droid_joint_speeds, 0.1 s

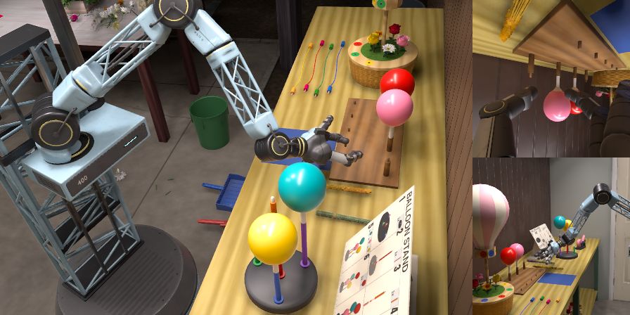R joints -53 55 -35 106 -39 -60 -49, 772 501 922, 50 77 -40, -84 54 0, 51, tips 0 -38 176, 30 122 159, 0 36 178, -30 123 159. Torso joints 486. Base. Camera 1225 -536 1890, -50 56 -66, 81 58 -12

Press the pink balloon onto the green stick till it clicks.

[-0.06, 0.22, 0.11, -0.53, 0.04, 0.36, 0.18, 0.67, 0.000, 0.000, 0.000, 0.000, 0.000, 0.000, 0.000, 0.000, 0.000, 0.000, 0.000, 0.000, 0.021, 0.000, 0.000, 0.00]
